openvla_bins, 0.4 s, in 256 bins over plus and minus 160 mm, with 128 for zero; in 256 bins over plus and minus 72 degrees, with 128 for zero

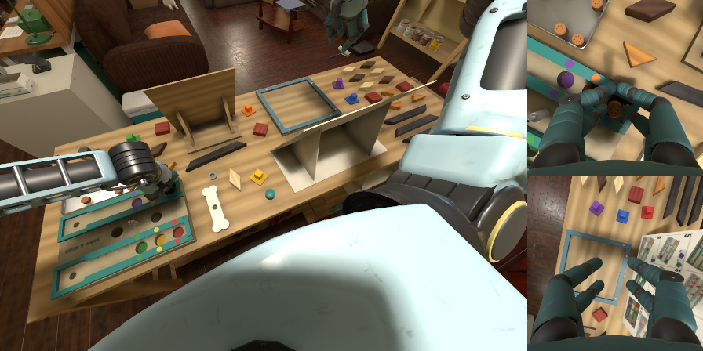R 239 -411 529, 27 26 93, 61 69 -38, 32, tips 19 -24 131, 19 24 131, -19 24 131, -19 -24 131. L -319 22 542, -32 21 92, 63 -68 37, 1, tips 19 10 129, 19 -7 128, -19 -18 131, -19 17 131. Base. Camera 557, 0 -48 -88

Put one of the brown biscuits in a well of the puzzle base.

128 128 128 128 128 128 75 128 128 128 128 128 128 128 128 128 128 128 128 128 130 133 128 128 129 3 128 128 127 128 129 127 128 130 127 128 127 127 128 128 128
